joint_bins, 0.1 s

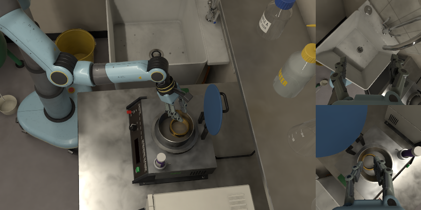R joints 31 23 71 3 -77 -143, 607 -504 230, 39 -33 -86, -69 -72 -3, 30. L joints 30 0 90 0 -95 -136, 601 241 277, 41 0 -91, 64 -71 28, 104. Torso joints 736. Camera 390 -1029 1378, 11 44 -89, 99 -11 6

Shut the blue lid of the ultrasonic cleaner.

131 116 131 105 125 140 110 128 128 128 128 128 128 255 128
